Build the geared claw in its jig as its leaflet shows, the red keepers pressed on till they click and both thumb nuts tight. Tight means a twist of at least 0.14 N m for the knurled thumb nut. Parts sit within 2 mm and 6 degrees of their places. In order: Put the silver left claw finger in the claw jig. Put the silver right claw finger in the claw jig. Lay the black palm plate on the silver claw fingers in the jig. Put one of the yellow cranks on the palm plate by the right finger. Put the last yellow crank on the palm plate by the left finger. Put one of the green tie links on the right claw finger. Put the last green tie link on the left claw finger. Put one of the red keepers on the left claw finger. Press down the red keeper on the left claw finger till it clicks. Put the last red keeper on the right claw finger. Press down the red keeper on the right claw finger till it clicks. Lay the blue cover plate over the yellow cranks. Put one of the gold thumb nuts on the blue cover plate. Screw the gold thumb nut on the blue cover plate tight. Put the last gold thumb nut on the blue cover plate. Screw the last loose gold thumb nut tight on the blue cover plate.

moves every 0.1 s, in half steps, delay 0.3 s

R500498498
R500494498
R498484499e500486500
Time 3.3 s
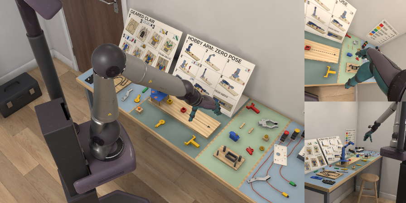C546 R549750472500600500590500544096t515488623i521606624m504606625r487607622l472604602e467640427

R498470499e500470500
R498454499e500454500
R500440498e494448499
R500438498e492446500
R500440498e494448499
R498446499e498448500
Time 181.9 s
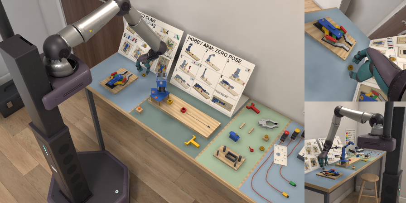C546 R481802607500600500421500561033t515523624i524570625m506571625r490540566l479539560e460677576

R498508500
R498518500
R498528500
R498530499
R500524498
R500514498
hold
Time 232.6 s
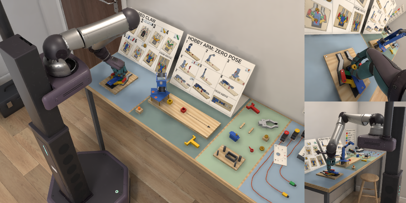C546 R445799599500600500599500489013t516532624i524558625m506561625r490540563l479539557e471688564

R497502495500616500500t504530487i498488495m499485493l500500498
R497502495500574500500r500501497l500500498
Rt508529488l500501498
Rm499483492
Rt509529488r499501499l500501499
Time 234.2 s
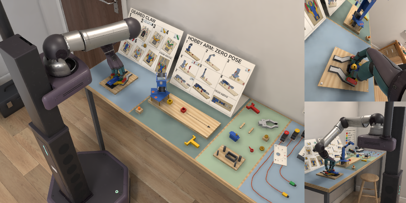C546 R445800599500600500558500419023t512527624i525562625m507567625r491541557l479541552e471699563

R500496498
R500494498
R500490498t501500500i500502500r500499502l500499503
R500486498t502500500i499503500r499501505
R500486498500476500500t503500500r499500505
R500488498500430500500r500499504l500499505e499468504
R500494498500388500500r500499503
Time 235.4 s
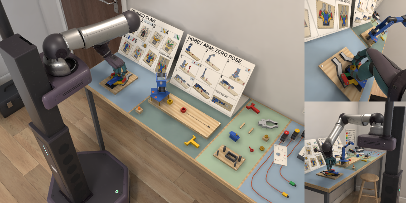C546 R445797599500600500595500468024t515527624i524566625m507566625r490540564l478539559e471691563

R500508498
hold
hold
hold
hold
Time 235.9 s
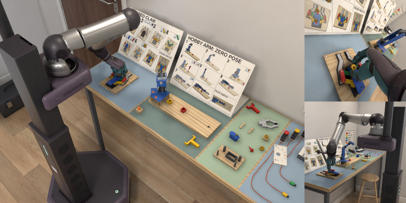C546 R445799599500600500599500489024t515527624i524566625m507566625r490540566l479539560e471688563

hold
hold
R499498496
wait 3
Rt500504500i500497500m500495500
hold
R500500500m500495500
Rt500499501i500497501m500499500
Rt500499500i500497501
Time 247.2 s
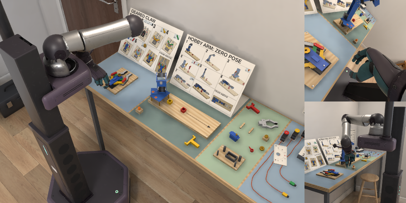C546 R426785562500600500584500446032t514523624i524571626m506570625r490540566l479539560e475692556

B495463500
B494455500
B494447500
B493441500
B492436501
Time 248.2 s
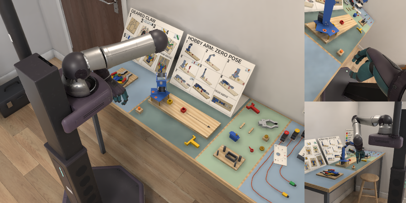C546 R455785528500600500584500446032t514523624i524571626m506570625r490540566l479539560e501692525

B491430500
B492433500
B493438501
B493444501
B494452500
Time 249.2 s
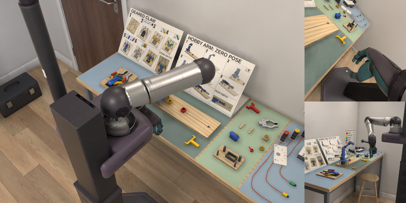C546 R496785480500600500584500446032t514523624i524571626m506570625r490540566l479539560e544692476

hold
hold
hold
hold
R532500495
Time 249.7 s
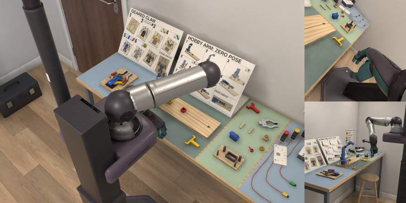C546 R499785477500600500584500446032t514523624i524571626m506570625r490540566l479539560e548692470

R568500492
R612498488500502500500
R640498486e530418380
R656498482500504500500e522420372
R662498483500506500500e511426380
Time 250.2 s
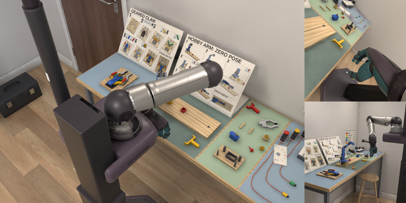C546 R505786476500600500584500446033t514523624i524571626m506570625r490540566l479539560e550689467

R664498482502508500500e500438395
R665498484501508498500e496450413
R662498483501508498500e494464423
R662498483500510498500e495476442
R663498485500510500500e495488454
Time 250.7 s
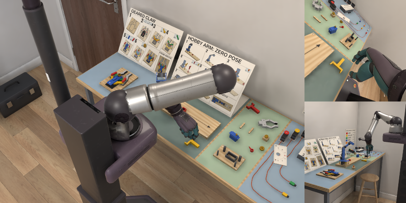C546 R539786474499600500582501443033t514523624i524571626m506570625r490540566l479539560e554673442

R663498485500510500500e498498466
R663498485502510500500e502512473
R661498485501510498500
R661498485501510498500
R661500485500510498500
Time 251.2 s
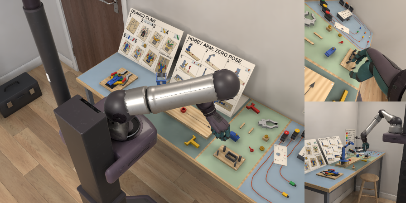C546 R574786472499600500578500437033t514523624i524571626m506570625r490540566l479539560e554668430

R661508485500508498500
R651522486500506498500
R618550487
R578576492e510596526
R538580497500502498500
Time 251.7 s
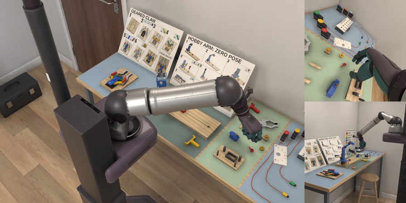C546 R610786470499600500573500432033t514523624i524571626m506570625r490540566l479539560e555674429

R515566501
R500538502
hold
R496504501
R496500501
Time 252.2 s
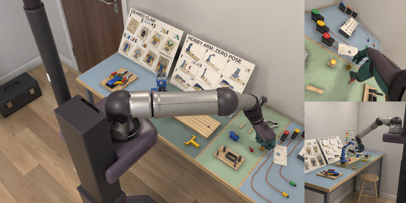C546 R624800469499600499572500431033t514523624i524571626m506570625r490540566l479539560e557692434

hold
hold
hold
R496498501
R495498503
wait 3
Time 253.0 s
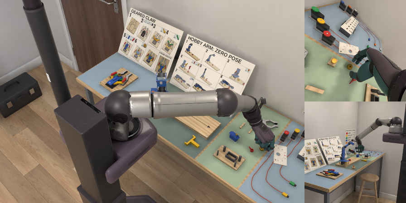C546 R623802469500600500572500431033t514523624i524571626m506570625r490540566l479539560e557693435

R506498499500498500500
R512500497500496500500
R512504497
R503510497
R500522498
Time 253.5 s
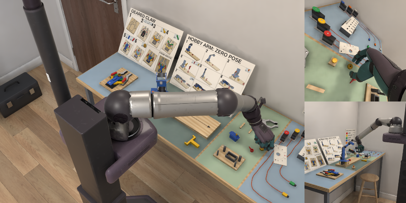C546 R624802470500600499572500431033t514523624i524571626m506570625r490540566l479539560e557693435

R498528499
R498528500
R498520500
R498512499
hold
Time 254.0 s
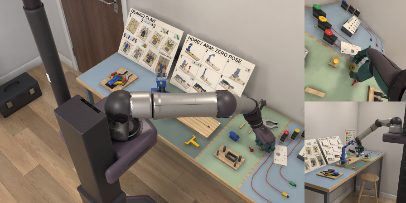C546 R625806469500600499573500432033t514523624i524571626m506570625r490540566l479539560e557697436

hold
hold
Rt501505500i500494500m500495500
hold
Rt500505500i500494500m500495500
Rt500504500i500494500m500495500
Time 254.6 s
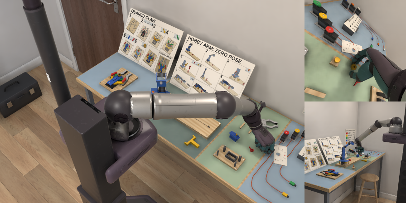C546 R625808469500600499573500432032t514523624i524571626m506570625r490540566l479539560e557699437

Rt500504500i500494500m500495500
Rt500504500i500494500m500495500
Rt500499500i500493500m500497500
Rt500503499i499497499m500498499l500500499
Rt501509497i499497498m500497498r500500498l500500498
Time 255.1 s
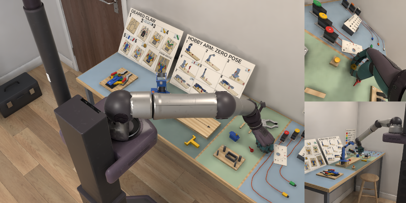C546 R625808469500600499573500432017t515530624i524561626m506562626r490540566l479539560e557699437

Rt501512497i499498498m500497498r500500497l501500497
Rt501509498m500498499r500500497
Ri499495499m500496499r500500497l501501497
Rr500500497
Rt501508498m500495498r500500497l500500498
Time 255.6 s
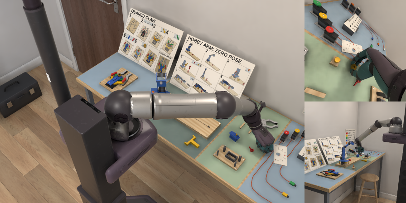C546 R625808469500600500573500432015t515531624i524560626m506561625r490540564l479539558e557699437

Rr500500497l500500498
Rt501509498i499495498l500500498
R498496500r500501497l500501498
R498492500l500501498
R498484500t501510497
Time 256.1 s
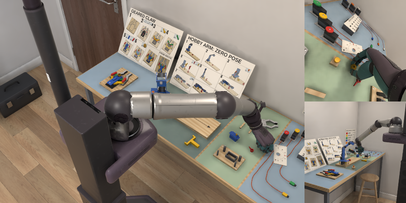C546 R625808469500600499573500432015t515531624i524560626m506561625r490540560l479539554e557699437

R498476499r499501499l500501499
R498470499t501511497i499495498l500501499
R498470499i499494498r500501499
R498474500r500501499
Rm500495498r500502499
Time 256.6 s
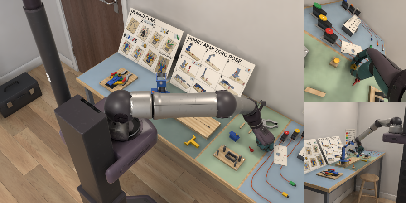C546 R625805469500600499573500432014t515531624i524560626m506561625r490541557l478541552e557697436

R498490500
Rt501511497
hold
R498498499
hold
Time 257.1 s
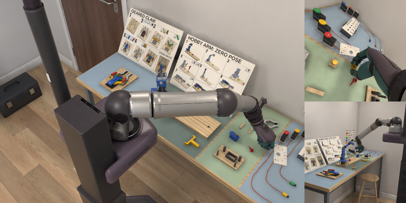C546 R625802470500600500573500432014t515531624i524559625m506561625r490543556l478541551e557694435

hold
R496470499
R490440500
R464412502502498500500
R428408507
R389432509500496500500
R363460513e486428476
R349486514499494502500e488448484
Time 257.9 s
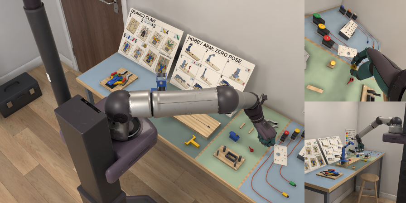C546 R623794470500600500573500432014t515531624i524559625m506561625r490543556l478541551e557687433

R345494513500494502500e490460492
R345496511500492502500e492468500
R343498512500492500500
R343498514500492500500
R345498515500492500500
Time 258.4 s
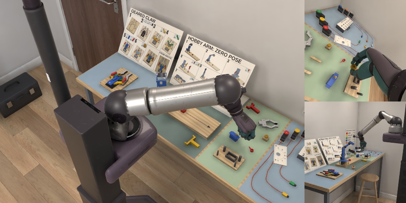C546 R597785471500600500576500435014t515531624i524559625m506561625r490543556l478541551e554671428

R347498513500492502500e501500531
R345498513499492502500e504512542
R345498513499492502500e505522550
R345496513500492500500e506530562
R347496513500492500500
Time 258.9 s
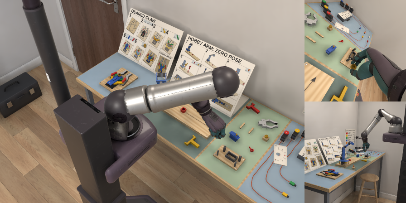C546 R564785473501600500579500439014t515531624i524559625m506561625r490543556l478541551e553667432

R347498511500492502500
R347498513
R349498513500496502500e487572610
R363498511e480576607
R381498509500498500500e476572598
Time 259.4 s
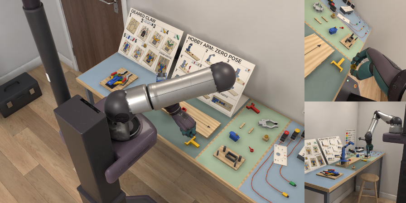C546 R531784475500600500583500444014t515531624i524559625m506561625r490543556l478541551e554673446

R411498504
R435500505
R465500500
R484500500
hold
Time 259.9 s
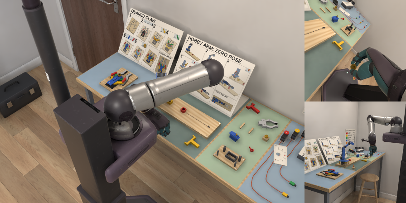C546 R503784477500600500584500446014t515531624i524559625m506561625r490543556l478541551e549688468

hold
hold
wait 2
R501500498
hold
hold
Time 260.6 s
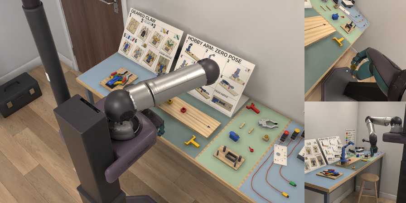C546 R499784477500600500584500446014t515531624i524560625m506561625r490543556l478541551e547690472

B500502500
B501509500
B503519500
B504530500
B506539500
B507547500
R498498499 B508555500
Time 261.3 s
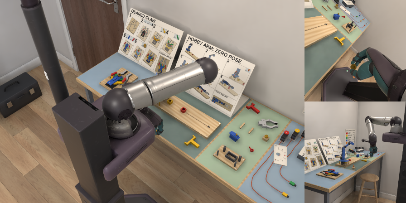C546 R496784481500600501584501446014t515531624i524560625m506561625r490543556l478541551e545690474

B508561500
B509566500
B510569500
B510572500
B510572500
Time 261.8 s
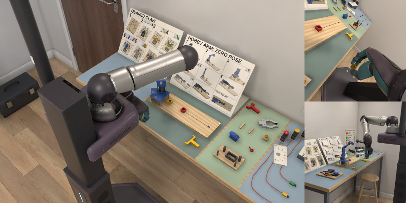C546 R479784502500600500584500446014t515531624i524560625m506561625r490543556l478541551e529690493

B510571500
B510569500
B509565500
B508559500
B507552500
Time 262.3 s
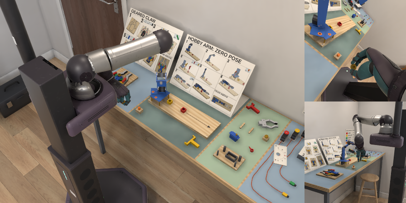C546 R455784530500600500584500446014t515531624i524560625m506561625r490543556l478541551e506690521

B506545500
B505536500
B504527500
B502516500
B501507500
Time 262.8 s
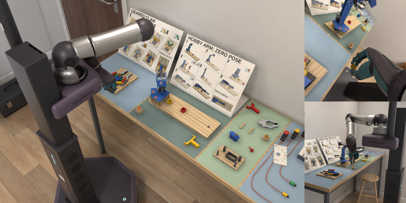C546 R437784552500600500584500446014t515531624i524560625m506561625r490543556l478541551e487690544

hold
hold
hold
R498500500
hold
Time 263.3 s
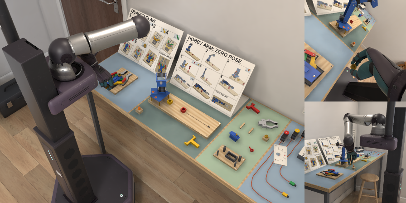C546 R433784556500600500584500446014t515531624i524560625m506561625r490543556l478541551e482690550

hold
R500502500t502512496
R500520510
R499536529
R499540568500494500500
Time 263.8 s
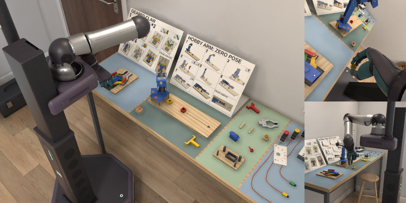C546 R433784556500600500584500446014t515531624i524560625m506561625r490543556l478541551e482690550

R500528597500482500500
R502512588500452500500e471488550
R501504555502422500500e475470541
R502500526502400500500e482452529
R503498512502392500500e482446521
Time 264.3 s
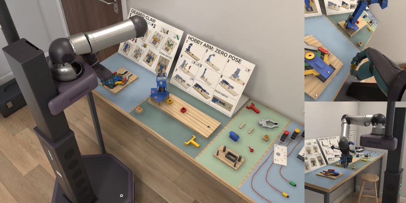C546 R433790568500600500587500451014t516531624i524560625m506561625r490543556l478541551e479693556

R504498509500390500500
R502498508500390500500
R502498508500390500500
R500498508502390500500e493430489
R502498508502390500500e500430475
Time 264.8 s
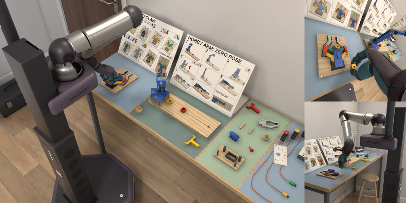C546 R434791575500600500598500521014t516531624i525560625m506561625r490543556l478541551e474684562

R502498508502390500500e502432467
R502498508500390500500e501430461
R500498508500390500500t501511497e504434454
R500500508500390502500
R500500508500390502500
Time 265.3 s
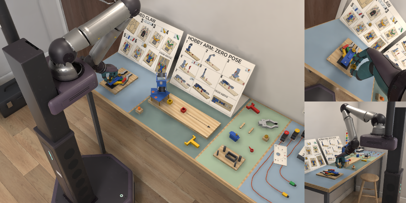C546 R434791577500600501551499586014t516532624i525560626m506561625r490543556l478541551e472670560

R499500506500390502500
R499500506500394500500e544494397
R501500504500414500500e558522380
R505500503500438500500
R500502500500456502500e570588340
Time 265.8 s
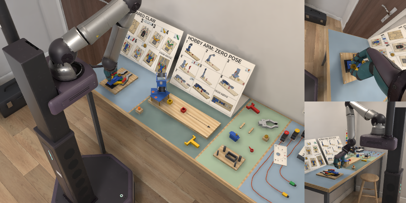C546 R433791579499600500472499596014t516531624i525560626m506561625r490543556l478541551e474658550

R501502504500464500500e566636308
R503500505502466500500
R506496507501462498500
R499496506500440500500
R496500509500416500500
